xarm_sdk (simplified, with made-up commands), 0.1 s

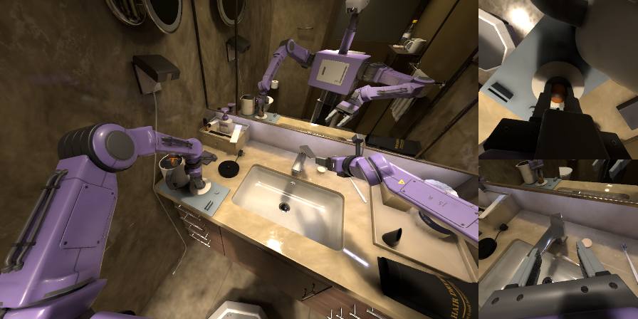R 648 -288 1029, 80 19 -57, 24 -97 0, 65. L 596 262 866, 0 0 -100, 95 30 0, 26. Base. Head 7 43. Camera 132 10 1473, 73 9 -68, 12 -99 0
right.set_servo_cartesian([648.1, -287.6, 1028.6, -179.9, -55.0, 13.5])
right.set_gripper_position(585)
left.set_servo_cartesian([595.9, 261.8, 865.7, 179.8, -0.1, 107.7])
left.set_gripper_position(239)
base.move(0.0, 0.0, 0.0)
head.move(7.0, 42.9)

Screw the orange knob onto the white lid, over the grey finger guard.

right.set_servo_cartesian([648.7, -287.2, 1028.5, -179.9, -55.0, 13.5])
left.set_servo_cartesian([596.0, 261.7, 862.6, 179.9, -0.1, 73.5])
left.set_gripper_position(3)
head.move(6.9, 42.9)
